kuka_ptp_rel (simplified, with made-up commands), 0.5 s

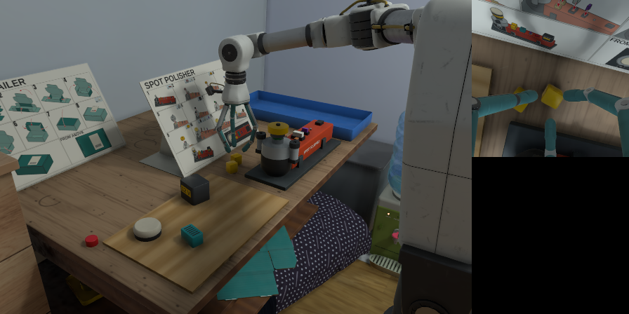R joints 85 52 -97 60 -88 77 -68, 633 -409 807, -1 0 -100, -25 -97 0, 40, tips 0 -26 199, 23 13 200, -23 13 200. Torso joints 335. Base. Camera -3 468 1297, 53 -73 -44, -81 -59 0

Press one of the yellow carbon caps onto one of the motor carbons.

PTP_REL {A1 -2.04, A2 -0.89, A3 -0.02, A4 -1.56, A5 0.08, A6 -1.88, A7 0.05}
GRIP(40.1)
